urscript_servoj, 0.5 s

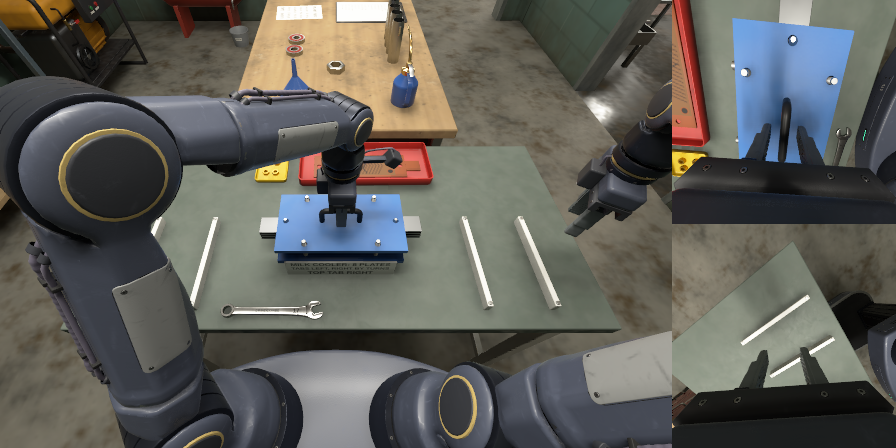R joints 11 3 -13 94 -18 76 -81, 361 -430 1015, 0 0 -100, -87 50 0, 45. L joints -44 35 -11 92 -11 65 -50, 420 -11 953, 1 0 -100, -100 0 -1, 36. Torso joints 450. Base. Head 0 55. Camera 44 -1 1452, 57 0 -82, 0 -100 0
servoj([0.1997, 0.0509, -0.2227, 1.6361, -0.3215, 1.3206, -1.4108]) # right
rq_move(151) # right
servoj([-0.7676, 0.6066, -0.1984, 1.6125, -0.2001, 1.1305, -0.8727]) # left
rq_move(171) # left
set_torso([0.450])
set_base([0.000, 0.000, 0.0000])
set_head([0.0013, 0.9615])

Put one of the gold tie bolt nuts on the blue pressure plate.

servoj([0.1991, 0.0517, -0.2222, 1.6344, -0.3216, 1.3221, -1.4101]) # right
servoj([-0.7346, 0.5870, -0.1965, 1.5030, -0.2024, 1.2516, -0.9260]) # left
rq_move(185) # left
set_base([0.000, 0.000, 0.0002])
